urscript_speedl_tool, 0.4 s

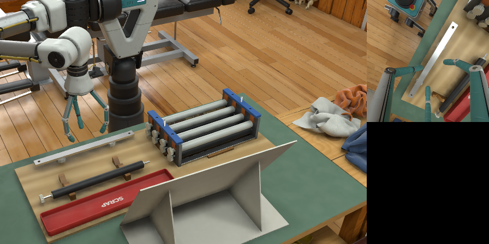R -273 863 1154, 1 100 0, 52 -1 -86, 74, tips 0 -22 200, 47 27 199, -46 27 200. Base. Camera 958, 2 58 81, 100 -4 0

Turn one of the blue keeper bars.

speedl(in_tool([0.166, 0.040, -0.106, 0.02, -0.01, 0.51]), a=5)
rq_move(148)
set_thumb([0.000, 0.000, 0.000])
set_index([0.000, 0.000, 0.000])
set_middle([0.000, 0.000, 0.000])
set_base([0.000, 0.000, 0.000])
